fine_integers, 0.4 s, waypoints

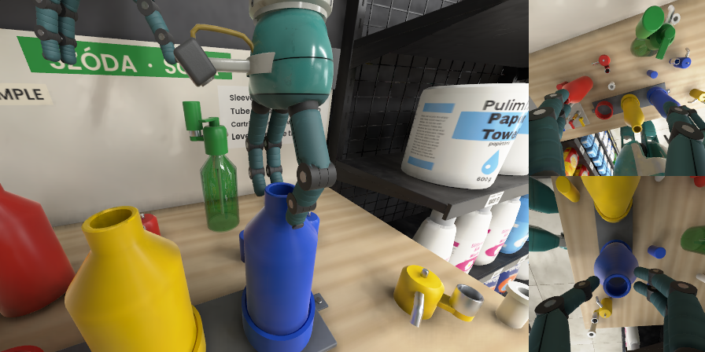R 378 -20 207, 2 1 -100, 94 34 2, 47, tips 0 -33 145, 12 32 146, -12 31 147. L 502 199 361, 0 1 -100, 0 -100 -1, 126, tips 0 75 145, 12 -74 147, -12 -74 147. Base. Camera 200 -1 299, 93 -1 -37, -1 -100 0
37777,-1965,20661,18026,25625,295,4728,0,-3287,14544,1151,3154,14640,-1152,3147,14667,50204,19901,36072,-31351,21,49,12610,0,7514,14545,1151,-7402,14656,-1151,-7403,14656,0,0,0

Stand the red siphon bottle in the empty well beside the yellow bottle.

37787,-2013,22537,18025,25624,297,4806,0,-3294,14538,1152,3106,14631,-1152,3155,14659,48126,24477,34126,-31351,21,45,10070,0,5903,14596,1151,-5553,14711,-1151,-5553,14711,9,-1,-1
